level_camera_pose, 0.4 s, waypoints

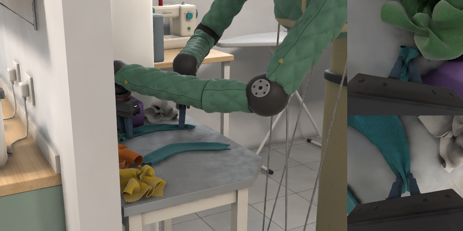R 19 545 1661, -7 100 0, 2 1 100, 19. L -166 544 1568, 8 99 11, -81 0 59, 19. Base. Camera 560, 0 30 96, 100 2 0
R505636665493600500502501600019 L458636642508599511419500559019 B500500500

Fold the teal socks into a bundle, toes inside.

R505636665493600500502501600008 L458636642508599511419500559010
